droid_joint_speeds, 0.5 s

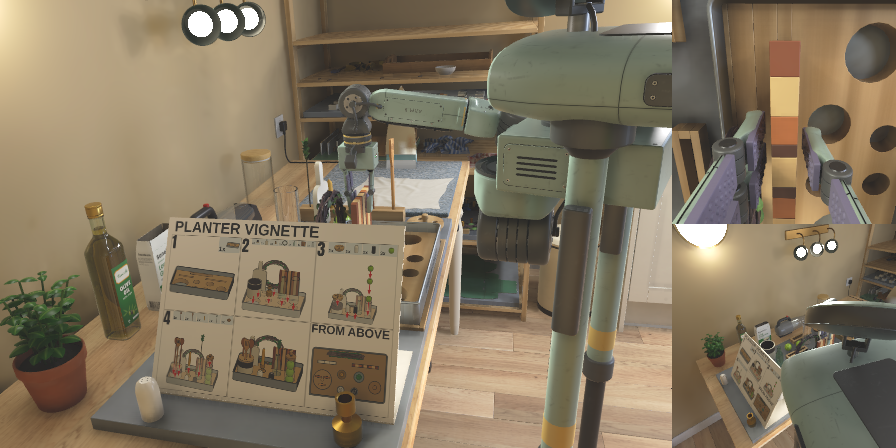R joints 78 102 -78 100 -76 99 -85, 670 -217 168, 0 0 -100, -94 -33 0, 28. Torso joints 617. Base. Camera -44 840 625, 56 -74 -37, -81 -58 -7

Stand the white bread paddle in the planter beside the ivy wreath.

[-0.02, 0.10, 0.11, -0.10, 0.11, 0.11, -0.03, 0.67, 0.000, 0.000, 0.000, 0.000]
